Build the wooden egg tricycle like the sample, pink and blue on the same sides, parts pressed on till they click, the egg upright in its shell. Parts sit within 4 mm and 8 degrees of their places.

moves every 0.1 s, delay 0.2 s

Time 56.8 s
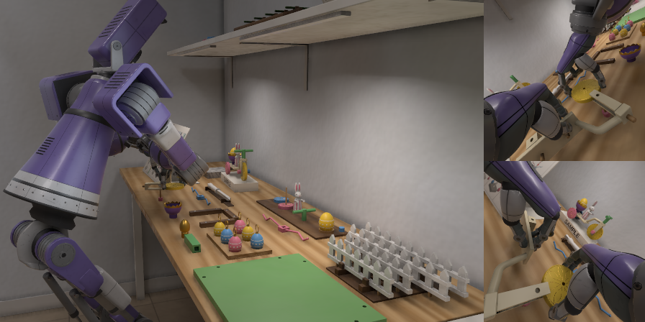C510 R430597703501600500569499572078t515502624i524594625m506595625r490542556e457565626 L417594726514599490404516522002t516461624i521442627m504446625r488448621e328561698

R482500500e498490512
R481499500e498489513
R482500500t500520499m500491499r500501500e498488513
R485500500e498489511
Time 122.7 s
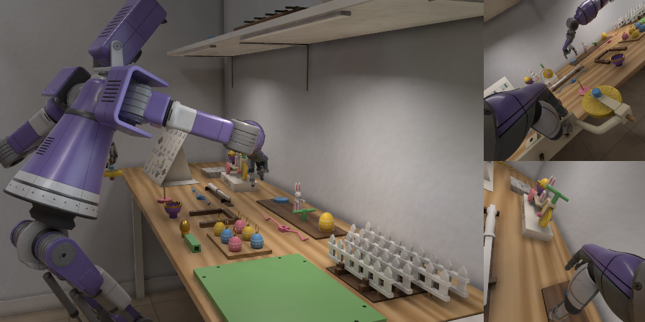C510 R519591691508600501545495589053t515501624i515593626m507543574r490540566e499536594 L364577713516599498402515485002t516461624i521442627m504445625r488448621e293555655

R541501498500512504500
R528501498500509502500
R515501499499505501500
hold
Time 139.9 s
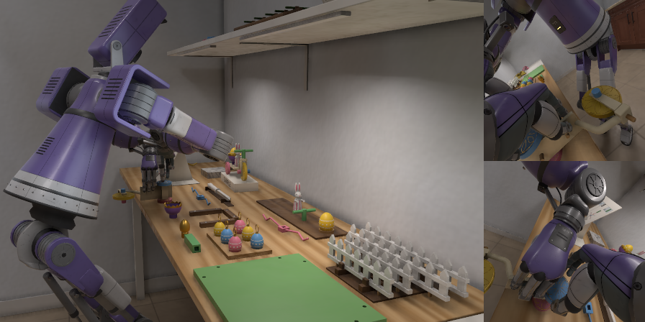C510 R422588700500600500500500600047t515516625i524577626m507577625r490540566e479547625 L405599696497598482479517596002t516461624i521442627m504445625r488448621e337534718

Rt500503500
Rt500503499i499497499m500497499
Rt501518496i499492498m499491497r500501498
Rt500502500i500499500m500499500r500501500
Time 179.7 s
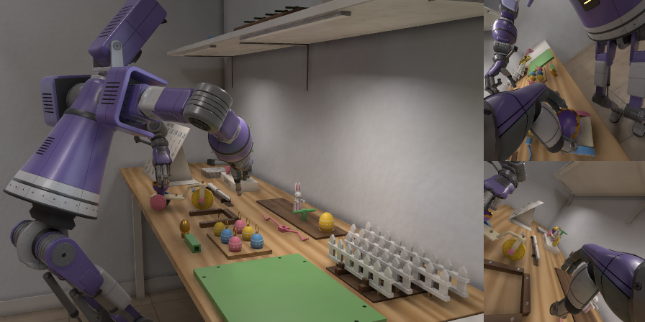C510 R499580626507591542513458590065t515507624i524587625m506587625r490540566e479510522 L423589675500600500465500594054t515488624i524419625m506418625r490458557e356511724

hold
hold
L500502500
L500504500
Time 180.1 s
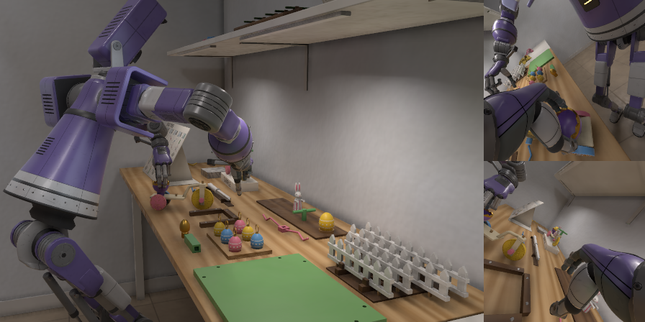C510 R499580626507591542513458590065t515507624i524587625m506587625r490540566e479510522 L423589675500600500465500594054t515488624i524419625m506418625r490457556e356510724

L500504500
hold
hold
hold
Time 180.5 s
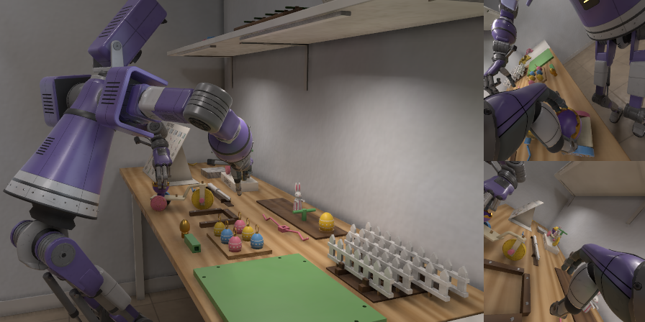C510 R499580626507591542513458590065t515507624i524587625m506587625r490540566e479510522 L423590675500600500465500594054t515488624i524419625m506418625r490457556e356510724

Lt500491499i500505500m500505499
Lt501500500i500501500m500501500
Lt500501500i500499500m500499500
Lt500501500i500498500m500498500
Lt500501500i500497500m500497500
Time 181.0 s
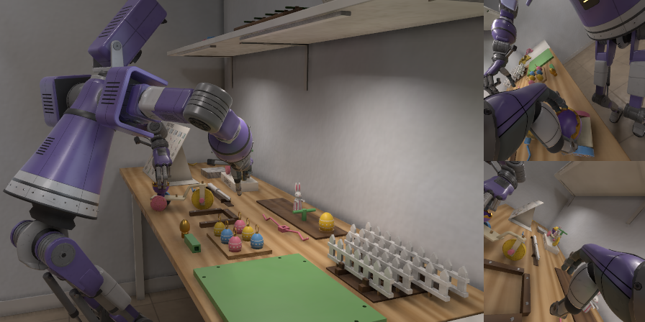C510 R499580626507591542513458590065t515507624i524587625m506587625r490540566e479510522 L423590675500600500465500594056t515490624i524419625m506418625r490457556e356510724

Lt500502500i500497500m500497500
Lt500508500i499492500m500492500r500501504
Lr500502506
Lr500503507
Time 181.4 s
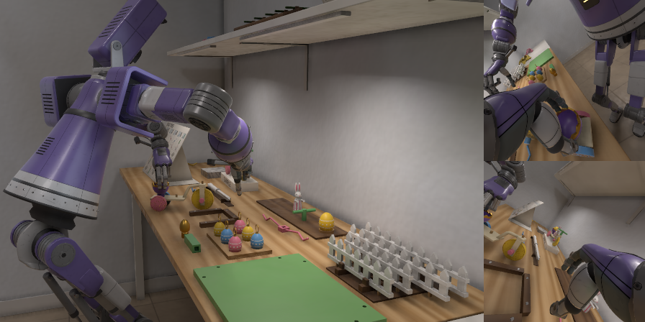C510 R499580626507591542513458590065t515507624i524587625m506587625r490540566e479510522 L423590675500600500465500594061t515491624i524416625m506415625r490457556e356510724

Li500498500r500501505
Lr500500504
hold
hold
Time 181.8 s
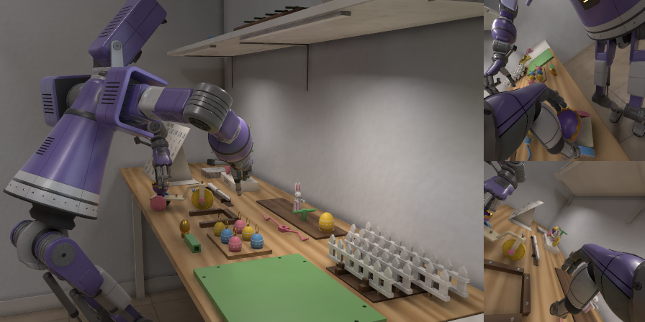C510 R499580626507591542513458590065t515507624i524587625m506587625r490540566e479510522 L423590675500600500465500594075t515498624i524409625m507408625r490460564e356510724

Lr500500501
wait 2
R507499503498502501500t500505500i500495500m500494500 L500491500
R514499506497505501500t500510500i500490500m500489500 L500483500
R517499509496506502500t500505500i500498500m500498500 L500480502500498500500
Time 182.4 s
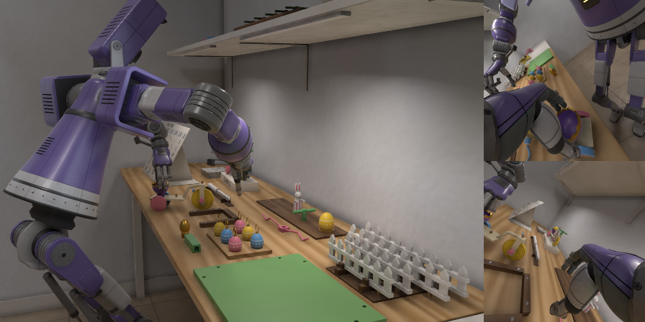C510 R499580626507591542513458590065t515507624i524587625m506587625r490540566e479510522 L423590675500600500465500594075t515499624i524408625m507408625r490460566e356510724

R518498510497506502500t500500499i500499500m500499500 L500486503499496500500
R517499509496506502500t500503500i500496500m500497500 L500489505499495499500
R518498509496506501500t500505500i500496500m500495499 L499491506499495498500
R518498510496506501500t500502501i500499500m500498500 L499490506499495498500
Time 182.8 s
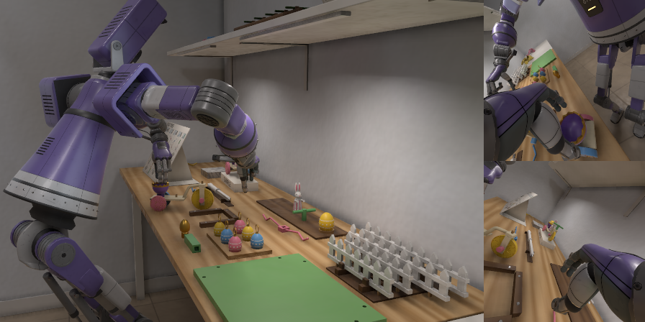C510 R505579629507593537521463590053t515513624i524581626m506581626r490540566e484508526 L423583675500600499463501593075t515499624i524408625m507408625r490460566e354508724

R526497514495508502500t500502500i500498500m500498500 L498493510499491497500
R537496519493512504500t501509499i500494499m500495499r500501498e510536516 L498497516498486496500
R544496523491515505500t500501500i500499500m500499500r500500501e512550525 L498500520497483495500
R546497523490516505500i500501500r500500501e512554533 L498501520497482495500
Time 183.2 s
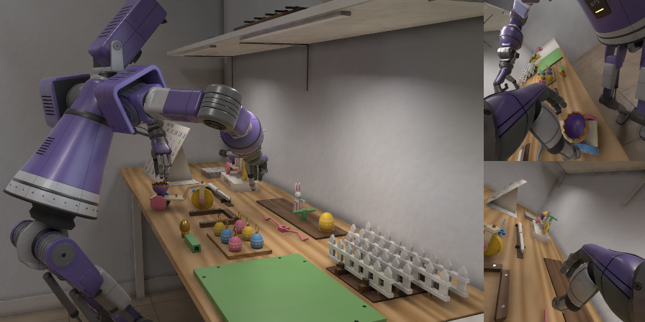C510 R513579633508595530530469590046t515516625i524578626m506577625r490540566e487512530 L423580678503600498455503589075t515499624i524408625m507408625r490460566e347507724

R547495525490515504500 L497501520497482495500
R546495524490515504500m500501500 L497500519497483495500
R545496524490515504500 L497501520497482495500
R542496522491515503500 L497500520498482494500
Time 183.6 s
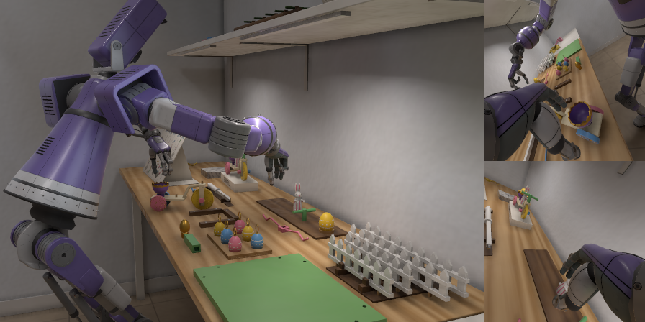C510 R531578641505599516550484585043t515518625i524576625m506576625r490540566e492532542 L422580686511599496435510575075t515499624i524408625m507408625r490460566e336509721

R534496518492512502500 L497500520498482494500e479500491
R525497513494509501500 L498500519497483495500e481500492
R515498507 L498500519497483495500
R507499503 L497501519497482495500
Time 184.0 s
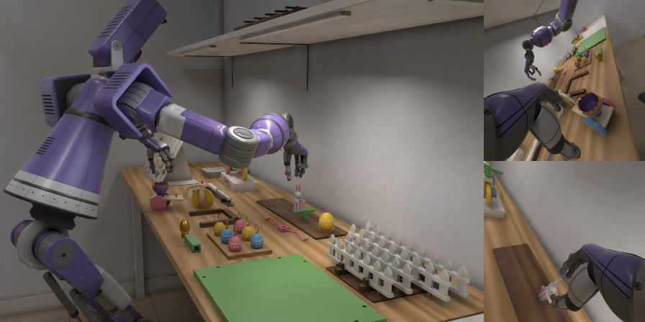C510 R547576650500600503566498575044t515518625i524576625m506576625r490540566e497539564 L421580694520598496419519555075t515499624i524408625m507408625r490460566e325510718

R502499500500501499500 L497501519497482494500
R501499500 L497501519497481495500
L498500520498482495500
L498500520498482495500e487506491
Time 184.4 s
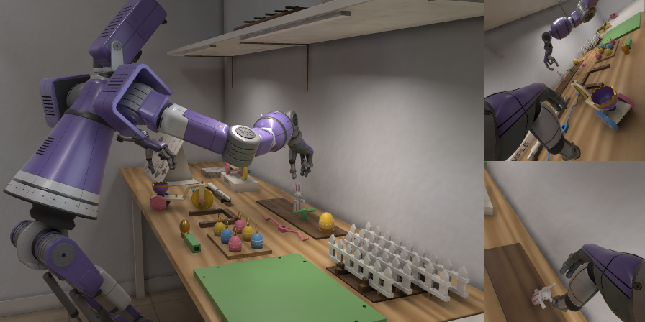C510 R551576651500600500569500572044t515518625i524576625m506576625r490540566e499539569 L420580703529596498409528530075t515499624i524408625m507408625r490460566e317512713

L498500519497483495500e487509491
L497501518497483495500e488510491
L497501518498483495500
L498501517498484495500
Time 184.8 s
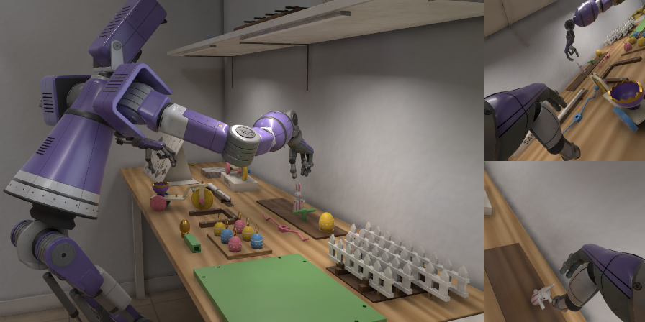C510 R551576651500600500569500572044t515518625i524576625m506576625r490540566e498539569 L420580711535594502407535505075t515499624i524408625m507408625r490460566e312515710

L498500515498486496500
L499499511498490497500
L500499507499493498500
hold
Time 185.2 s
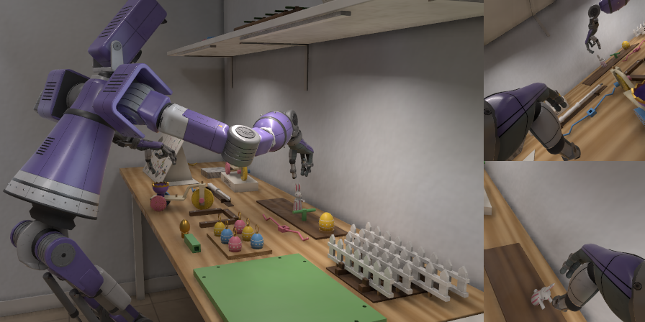C510 R551576651500600500569500572044t515518625i524576625m506576625r490540566e498539569 L419580717540591507410541485075t515499624i524408625m507408625r490460566e310517708

hold
L500500500
hold
R499505501
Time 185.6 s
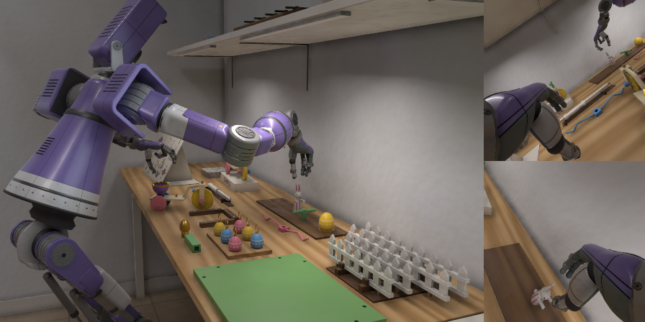C510 R551576651500600500569500572044t515518625i524576625m506576625r490540566e499539569 L419580719541591508411542481075t515499624i524408625m507408625r490460566e309517708

R497513503
R496521504
R497524502
R499525501
R500524500
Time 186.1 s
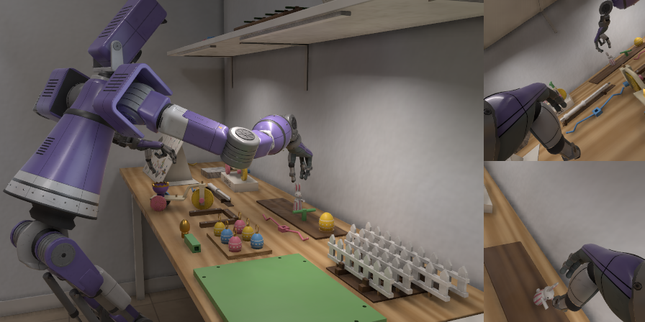C510 R550580652500600500569500572044t515518625i524576625m506576625r490540566e498541569 L419580719541591508411542481075t515499624i524408625m507408625r490460566e309517708

R500523500
R500519500
R499514500
R500507500
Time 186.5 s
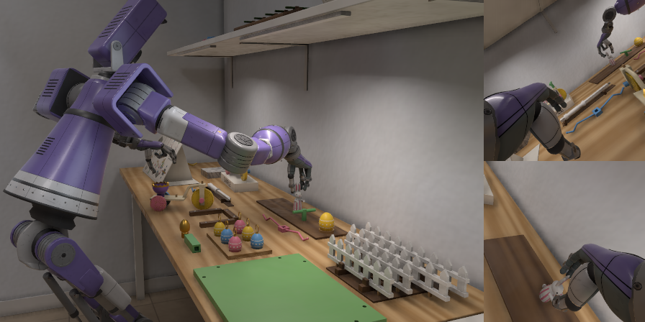C510 R550590652500600500569500572044t515518625i524576625m506576625r490540566e496545570 L419580719541591508411542481075t515499624i524408625m507408625r490460566e309517708

hold
hold
hold
hold
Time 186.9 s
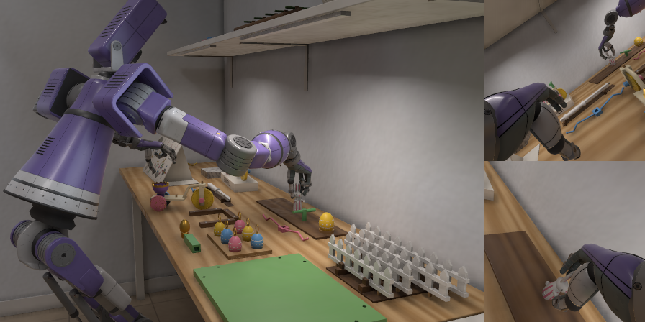C510 R550594652500600500569500572044t515518625i524576625m506576625r490540566e495546570 L419580719541591508411542481075t515499624i524408625m507408625r490460566e309517708

hold
hold
R499499499
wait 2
R500501500
Rt500504500i500497500m500497500
Rt500506500i500495500m500495500
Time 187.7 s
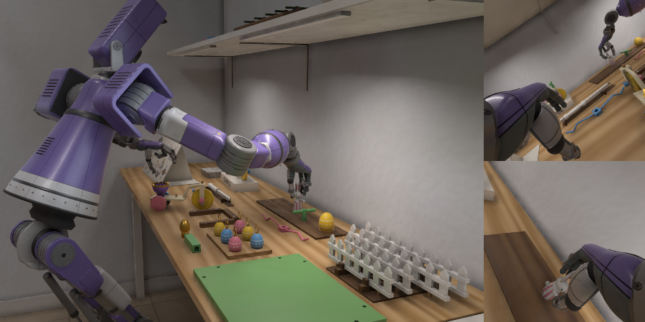C510 R550594652500600500569500572044t515518625i524576625m506576625r490540566e495546570 L419580719541591508411542481075t515499624i524408625m507408625r490460566e309517708

Ri500495500m500495500
Rt500505500i500495500m500495500
Rt500505500i500495500m500495500
Rt500505500i500495500m500495500
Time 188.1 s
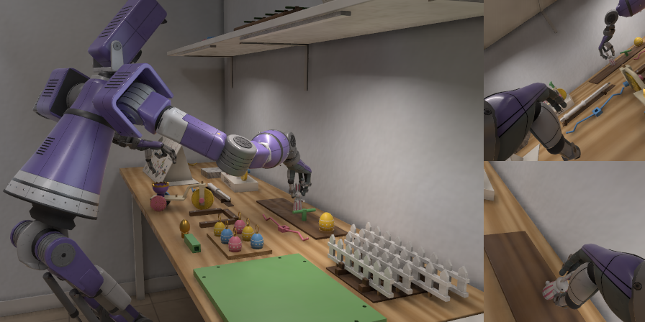C510 R550594652500600500569500572032t515523625i524571625m506570625r490540566e495546570 L419580719541591508411542481075t515499624i524408625m507408625r490460566e309517708

Rt500505500i500495500m500495500
Rt500505500i500495500m500495500
Rt500505500i500495500m500495500
Rt500501500i500499500m500495500
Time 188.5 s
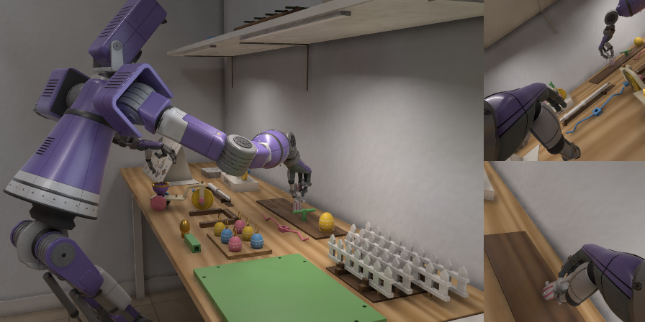C510 R550594652500600500569500572021t515529625i524565626m506564625r490540566e495546570 L419580719541591508411542481075t515499624i524408625m507408625r490460566e309517708

Rt500505498i500498499m500499499r500500499
Rt501511496i499496498m500497498r500500497
Rt501515495i499494498m500496497
Rt501513496m499494497r500500497
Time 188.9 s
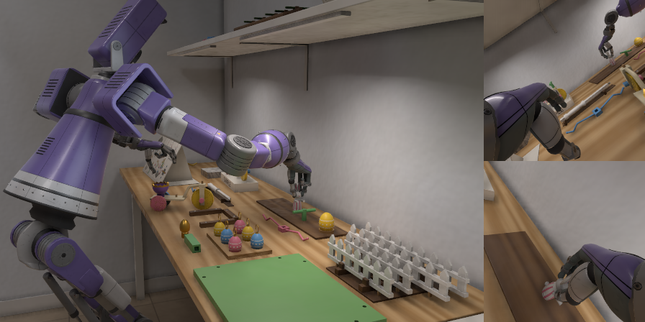C510 R550594652500600500569500572019t515530625i524564625m506563626r490540566e495546570 L419580719541591508411542481075t515499624i524408625m507408625r490460566e309517708

Rt501512497r500500497
Ri499493498r500500497
Rm500494498r500500497
Rt502513496r500501497
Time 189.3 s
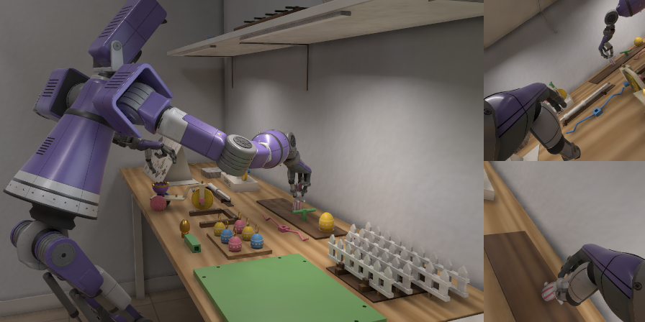C510 R550594652500600500569500572017t515532624i524564625m506563625r490540562e495546570 L419580719541591508411542481075t515499624i524408625m507408625r490460566e309517708

hold
R500498500m500494498r500501498
R500488500i498492498r500501498
R500476500
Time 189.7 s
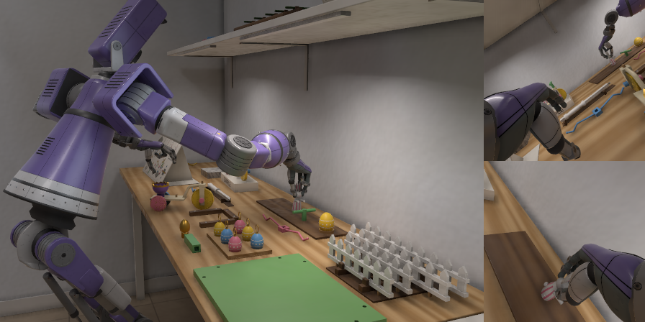C510 R550594652500600500569500572017t515532624i524563625m506563625r490541558e495546570 L419580719541591508411542481075t515499624i524408625m507408625r490460566e309517708

R498462501
R495451502500499500500r500501499e508480498
R491444502500497500500
R485445502500495500500
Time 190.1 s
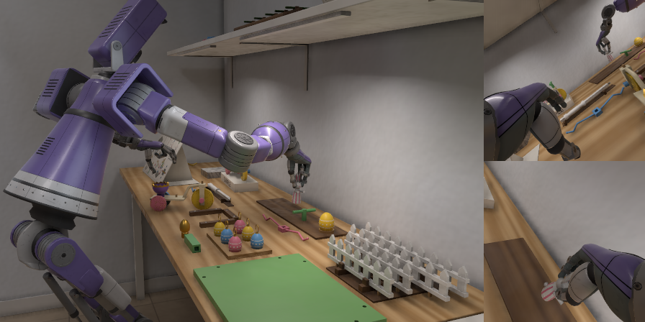C510 R549582653500600500569500572017t515532624i523563625m506563625r490542556e497543569 L419580719541591508411542481075t515499624i524408625m507408625r490460566e309517708

R472453504500492500500
R459464507500489500500
R448480509499486500500
R444492510500485500500
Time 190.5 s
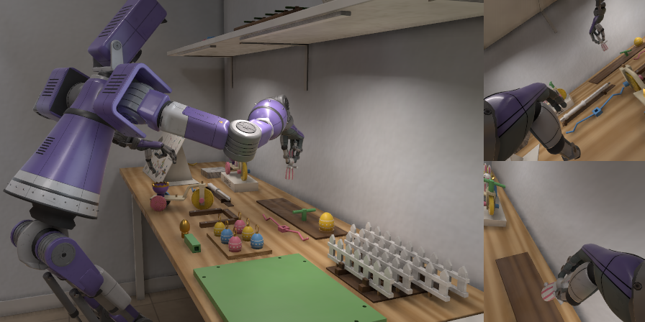C510 R538560654501600500561499579017t515532624i523563625m506563625r490543556e500535567 L419580719541591508411542481075t515499624i524408625m507408625r490460566e310517708

R440500511500483500500
R440501511500483500500
R440501511500483501500
R441501510500484501500e500504507
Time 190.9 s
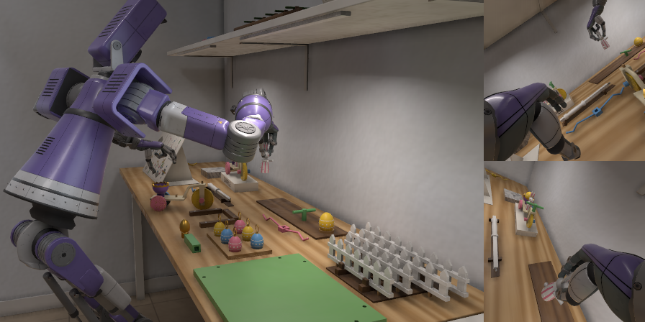C510 R518558658502600500544499590017t515532624i523563625m506563625r490543556e499536566 L419580719541591508411542481075t515499624i524408625m507408625r490460566e310517708

R440501510500483500500
R442500511500484500500
R441500511500483500500
R441500511500483500500
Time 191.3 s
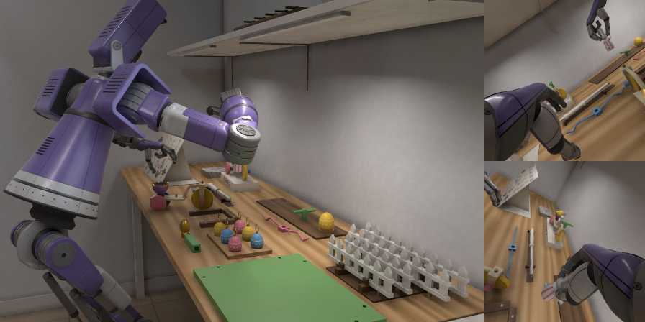C510 R493558662503600501522498598017t515532624i523563625m506563625r490543556e499538569 L419580719541591508411542481075t515499624i524408625m507408625r490460566e310517708

R442500510501484500500
R442500510501484500500
R441500510500484500500
R441502511500484500500
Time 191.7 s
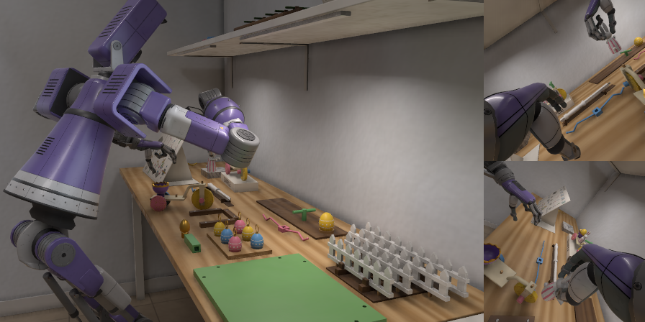C510 R469558667503600502499498600017t515532624i523563625m506563625r490543556e498542579 L419580719541591508411542481075t515499624i524408625m507408625r490460566e309517708

R445510510500484500500
R451521509500486500500
R466534506500490500500
R480542503500495501500
